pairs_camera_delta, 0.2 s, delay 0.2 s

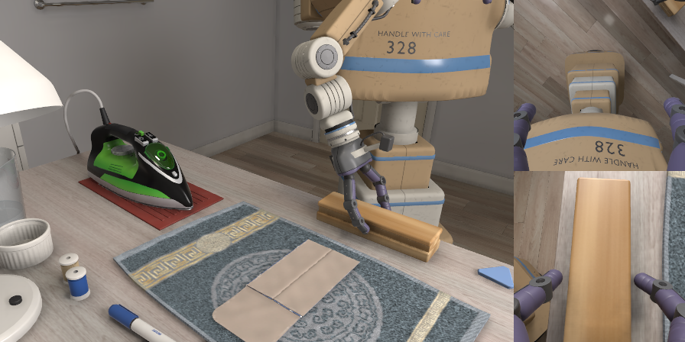R 218 83 784, 38 92 7, -64 31 -70, 73, tips 0 -46 146, 0 44 147. L 395 -352 856, 0 91 42, -100 3 -8, 126, tips 0 75 146, 0 -74 147. Camera 1184, 0 -91 -41

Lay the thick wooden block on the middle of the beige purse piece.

R: position x=+0 y=+7 z=+3 rotation rx=+0.0 ry=+0.0 rz=+0.1 grip=-10 thumb thumb_x=+0 thumb_y=+2 thumb_z=+0 index index_x=+0 index_y=+0 index_z=+0 | L: position x=+0 y=+0 z=+0
